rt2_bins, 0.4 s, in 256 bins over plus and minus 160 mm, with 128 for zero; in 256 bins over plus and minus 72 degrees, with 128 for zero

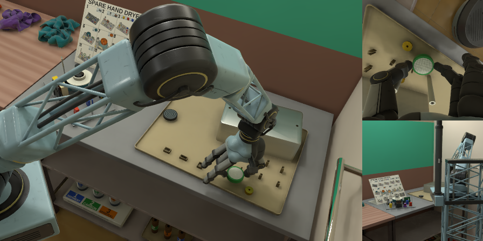R 730 -83 910, 0 0 -100, -92 39 0, 52, tips 0 -37 176, 30 102 173, 0 38 178, -30 102 173. Base. Camera 196 -561 1823, 37 59 -72, 89 -44 9

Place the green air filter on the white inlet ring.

0 114 154 187 128 128 127 193 128 128 128 128 127 129 128 128 128 128 127 129 128 128 128
